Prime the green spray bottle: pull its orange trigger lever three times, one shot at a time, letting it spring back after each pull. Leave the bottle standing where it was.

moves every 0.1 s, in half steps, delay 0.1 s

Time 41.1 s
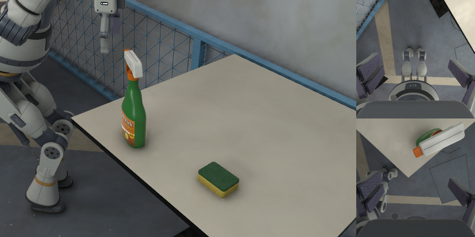C534 R460611499500600500501500400120e423567555 L452613601500600500501500400120e431575662

hold
R500500496497494494500e499500508
R501502490492488485500e496500521
R502502484489478473500e493500533
R502502478484470463500e492500537
R503502474481464456500e491500535
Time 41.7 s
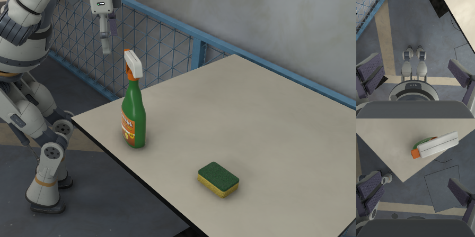C534 R460611496518598494515491402120e422567560 L452613601500600500501500400120e431575662

R503502474479462452500e493502527
R503500472479462452500e495500513
R501502472479462454500e498498496
R502500476482468460500e501496486
R502500482485476469500e502498484
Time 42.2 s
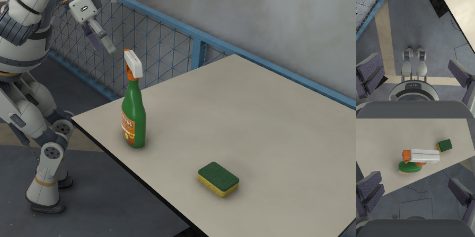C534 R460612490556583490535466413120e421566563 L451613601500600500501500400120e431575662

R501500490490484481500e501498486
Re501500492
R500500500500498498500
hold
hold
R516516498e520516498
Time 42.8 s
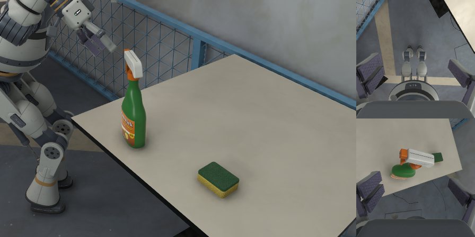C534 R461612488566575492539457419120e421566560 L451613601500600500501500400120e431575662

R532532497e542532496
R546548493e559550492
R549552491e561558492
R548552493e554558493
R542544496e538544494
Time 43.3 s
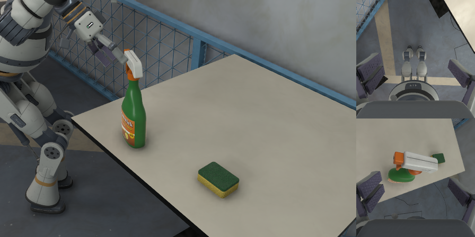C534 R470622486566575492539457418120e434578558 L451613601500600500501500400120e431575662

R530530497
R518518496
R508508499
R504504500
hold
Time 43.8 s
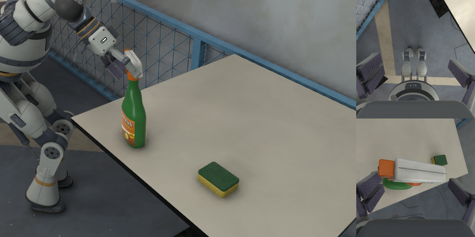C534 R476628485566575492539457419120e437581557 L452613601500600500501500400120e431575662

R500500500
hold
R500498500500500500460
R500500500500500500460
R500500500500500500460
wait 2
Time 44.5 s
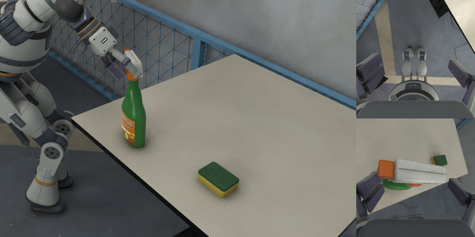C534 R476628486566575492539457419115e437581558 L451613601500600500501500400120e431575662

R500500500500500500460
R500502500502500500490
R500502500502500502490
R500502500500500502490
R500502502500500500490
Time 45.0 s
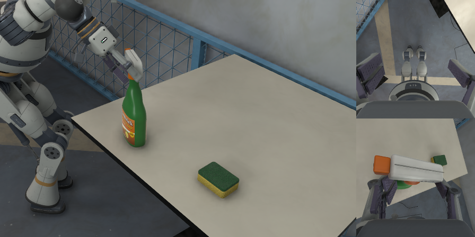C534 R476627486566575492539457419076e437581558 L451613601500600500501500400120e431575662

R500502500502500500490
R500502500502500500490
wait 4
R500502500502500502536
hold
hold
hold
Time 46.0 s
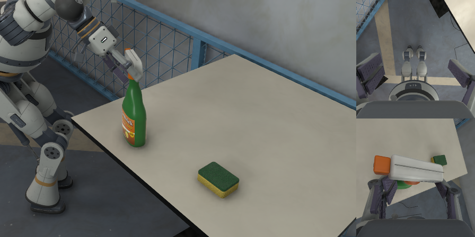C534 R476627486566575492539456419076e437581558 L451613601500600500501500400120e431575662

hold
hold
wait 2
R500500500500500500460
R500500500500500500460
R500500500500500500460
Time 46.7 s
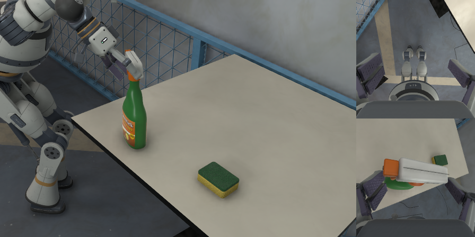C534 R476628486566575492539457418112e437581557 L451613601500600500501500400120e431575662

hold
R500500500500500500460
R500502502500500500473
hold
hold
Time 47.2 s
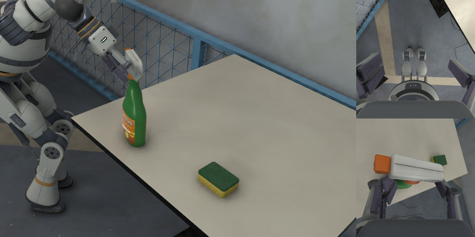C534 R476627486566575492539457419076e437581558 L451613601500600500501500400120e431575662

R500502500500498500536
hold
hold
hold
hold
R502500498
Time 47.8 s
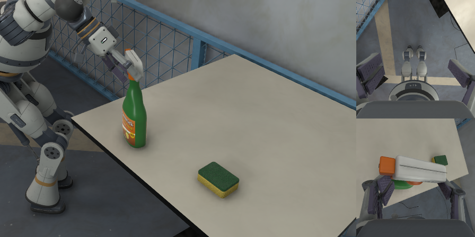C534 R476628486566575492539457419106e437581557 L452613601500600500501500400120e431575662

hold
hold
R500500500500500500460
R500500500500500500460
R500500500500500500460
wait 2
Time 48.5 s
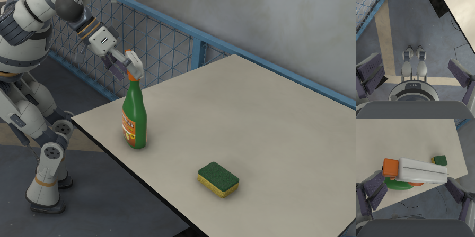C534 R476628486566575492539457419097e437581557 L451613601500600500501500400120e431575662

R500500500500500500465
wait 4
R500502500502500502540
R500502500502500502540
R500502500502500502540
R500502500502500502540
R500502500502500502540
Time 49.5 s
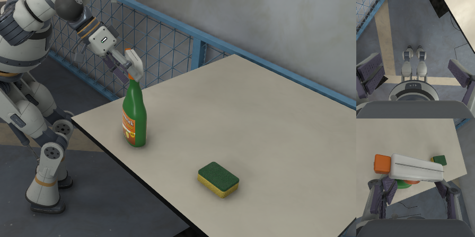C534 R476627486566574492539456419077e437581558 L451613601500600500501500400120e431575662

R500500498500500500528
R500500500
hold
R496496502
R490492505500502500500
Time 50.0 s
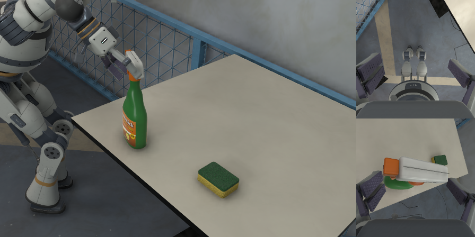C534 R476628486566575492539457419120e437581558 L452613601500600500501500400120e431575662

R479482508
R465468510
R455454509e487486507
R448446505e494494503
R454448505e492490499
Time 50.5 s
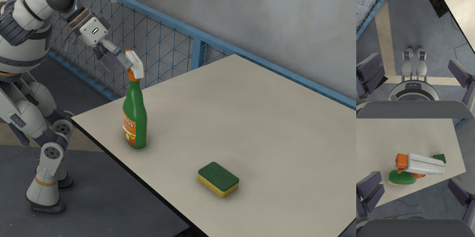C534 R468620488566575491538457419120e434578560 L451613601500600500501500400120e431575662

R462458504e486482497
R476474502e488486497
R488488501
hold
hold
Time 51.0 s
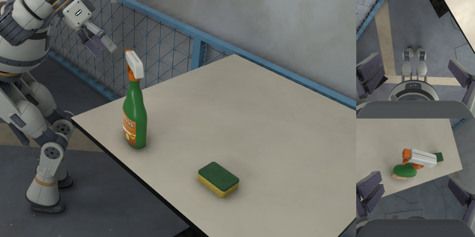C534 R461612488566575492539457418120e432575560 L452613601500600500501500400120e431575662

hold
hold
hold
hold
hold
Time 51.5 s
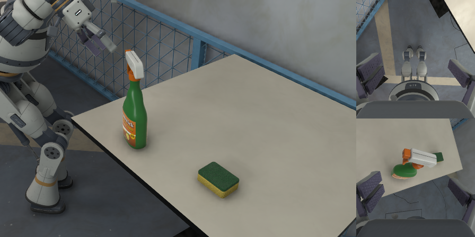C534 R461612488566575492539457418120e432575560 L451613601500600500501500400120e431575662

hold
hold
hold
hold
hold
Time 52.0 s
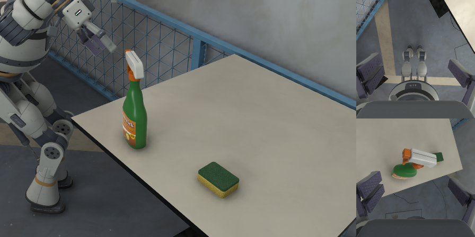C534 R461612488566575492539457418120e432575560 L451613601500600500501500400120e431575662

done
